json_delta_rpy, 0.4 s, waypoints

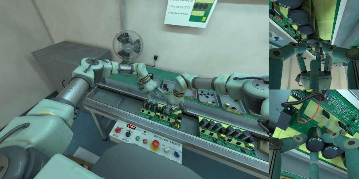R 574 -8 114, -2 2 -100, -5 100 3, 29, tips 0 -22 145, 21 13 146, -17 10 145. L 584 80 169, -11 -68 -73, 92 21 -34, 35, tips 0 26 147, 22 -13 146, -22 -13 147. Base. Head 22 42. Camera 104 75 671, 69 26 -68, 38 -93 3

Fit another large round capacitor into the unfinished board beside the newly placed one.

{"right": {"position": {"x": -0.3, "y": -0.5, "z": 13.6}, "rotation": {"roll": 0.0, "pitch": 0.0, "yaw": 0.1}, "thumb": {"thumb_x": 0.0, "thumb_y": 0.5, "thumb_z": -0.6}, "index": {"index_x": -1.2, "index_y": -0.3, "index_z": 0.2}, "middle": {"middle_x": 0.6, "middle_y": -0.2, "middle_z": 0.5}}, "left": {"position": {"x": 0.1, "y": 0.1, "z": 0.0}, "rotation": {"roll": 0.0, "pitch": 0.2, "yaw": 0.2}, "thumb": {"thumb_x": 0.0, "thumb_y": 0.1, "thumb_z": 0.0}, "index": {"index_x": 0.4, "index_y": -0.1, "index_z": 0.1}, "middle": {"middle_x": -0.3, "middle_y": -0.1, "middle_z": 0.1}}, "base": {"forward": 0.0, "left": -0.1, "turn_left": 0.1}, "head": {"pan": -0.1, "tilt": 0.0}}
